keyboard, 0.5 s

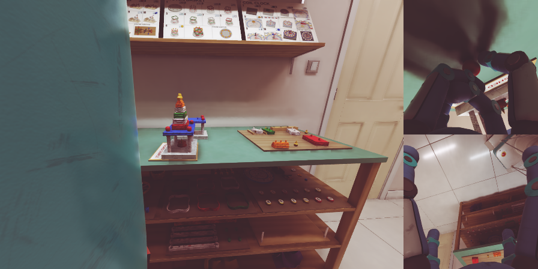R 367 -212 -329, 0 100 0, -51 0 86, 126, tips 0 -73 123, 72 0 123, 0 72 123, -72 0 123. L -293 221 558, 48 86 16, -33 1 94, 27, tips 0 20 123, -11 0 102, 0 -20 123, 17 0 78. Base. Head 60 16. Camera 1035, 0 27 96, 100 0 0

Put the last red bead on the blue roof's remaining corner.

L> x11 thumb 0 -7 0 middle 0 6 0
